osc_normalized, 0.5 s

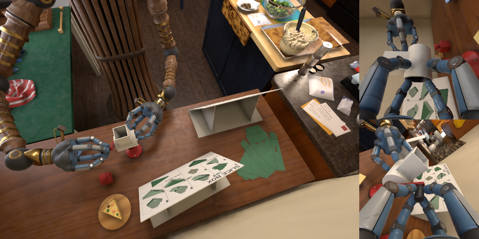R 758 -129 219, 10 97 -24, 100 -9 5, 15, tips 0 -21 179, 22 5 180, -5 14 177, -14 -2 178. L 678 0 162, 65 -76 0, -54 -46 -71, 57, tips 0 38 179, 38 0 179, 1 -38 178, -36 -2 178. Base. Camera 1051 84 927, -44 16 -88, 29 96 3

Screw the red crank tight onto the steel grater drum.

[0.120, 0.001, -0.472, 0.000, 0.000, 0.000, 0.96, 0.000, 0.015, -0.003, -0.008, -0.004, -0.008, 0.018, -0.007, 0.006, 0.000, 0.000, 0.000, 0.002, 0.007, 0.000, 0.000, 0.000, 0.000, 0.40, 0.000, 0.000, 0.000, 0.000, 0.000, 0.000, -0.016, 0.006, 0.007, -0.007, 0.003, 0.002, 0.000, 0.000, 0.000]
